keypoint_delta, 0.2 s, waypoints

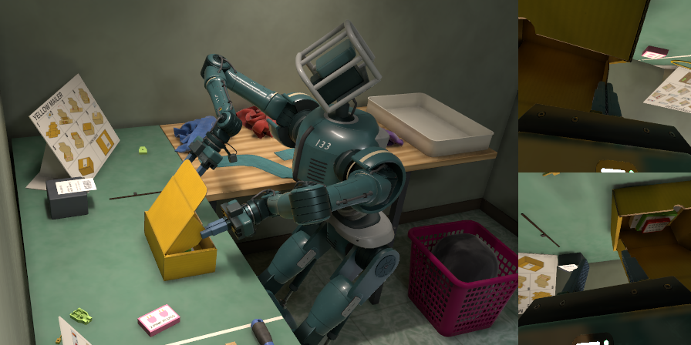R -151 828 1461, -58 75 -31, 52 4 -86, 60. L -71 860 1225, -88 26 -41, 43 4 -90, 2. Base. Camera 991, 4 48 88, 100 -9 0

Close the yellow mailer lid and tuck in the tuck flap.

R480487514499503498530513495 L500500500498500504502500496 B500500500
